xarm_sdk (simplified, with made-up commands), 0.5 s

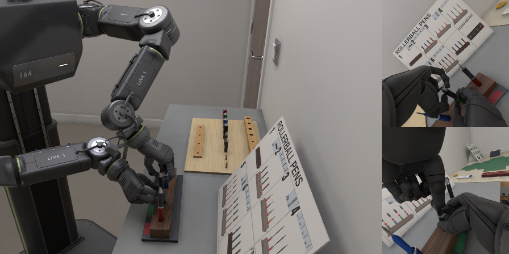R 543 13 72, 57 62 -53, 73 -68 0, 8, tips 13 29 105, 21 49 105, 6 49 105, -8 36 47, -18 35 43. L 546 16 118, 6 6 -100, -91 -42 -8, 2, tips 7 -28 90, 23 -47 92, 6 -38 58, -9 -35 52, -18 -34 47. Base. Camera 977 -480 616, -51 73 -46, 81 58 2
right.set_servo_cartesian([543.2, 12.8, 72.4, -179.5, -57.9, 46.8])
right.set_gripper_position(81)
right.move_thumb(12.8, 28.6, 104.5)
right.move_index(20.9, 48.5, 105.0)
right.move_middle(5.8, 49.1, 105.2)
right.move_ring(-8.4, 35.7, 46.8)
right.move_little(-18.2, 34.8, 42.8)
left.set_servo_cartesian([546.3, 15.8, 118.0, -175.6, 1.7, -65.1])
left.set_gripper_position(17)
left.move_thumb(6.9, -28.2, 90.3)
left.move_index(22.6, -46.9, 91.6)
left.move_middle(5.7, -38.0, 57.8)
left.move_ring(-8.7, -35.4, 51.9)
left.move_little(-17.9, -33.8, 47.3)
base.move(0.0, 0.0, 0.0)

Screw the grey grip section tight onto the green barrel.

right.set_servo_cartesian([542.4, 12.2, 72.4, -179.5, -57.9, 46.9])
right.set_gripper_position(0)
right.move_thumb(14.8, 45.5, 98.5)
right.move_index(17.9, 40.5, 102.0)
right.move_middle(4.8, 39.5, 100.6)
right.move_ring(-8.5, 35.8, 46.5)
right.move_little(-17.9, 34.8, 42.8)
left.set_servo_cartesian([546.1, 15.8, 118.1, -175.6, 1.7, -65.1])
left.set_gripper_position(62)
left.move_thumb(16.2, -26.9, 89.6)
left.move_index(14.7, -49.7, 91.8)
left.move_middle(5.7, -38.1, 57.0)
left.move_little(-17.5, -33.8, 47.4)
base.move(0.1, 0.0, 0.0)
